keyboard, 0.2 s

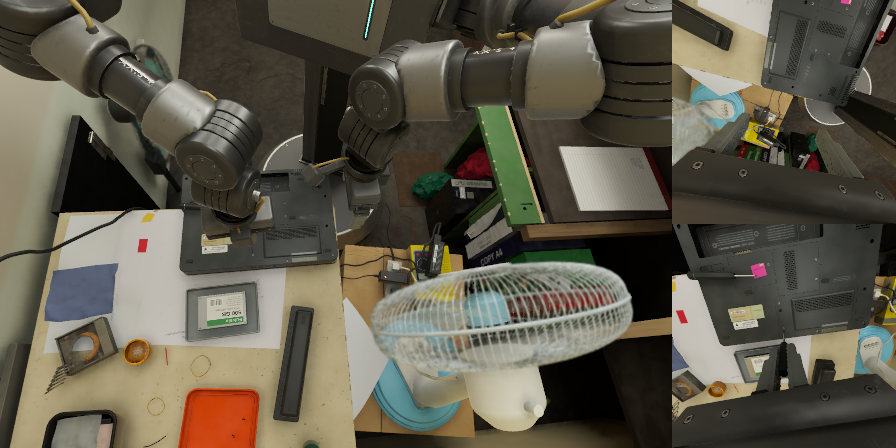R -104 655 231, 0 100 0, 98 0 20, 10. L 91 602 295, 0 100 0, -11 0 99, 92. Base. Camera 1529, 9 92 37, 99 -10 0

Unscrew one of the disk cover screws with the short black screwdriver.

R> a1 f7 w1 x10
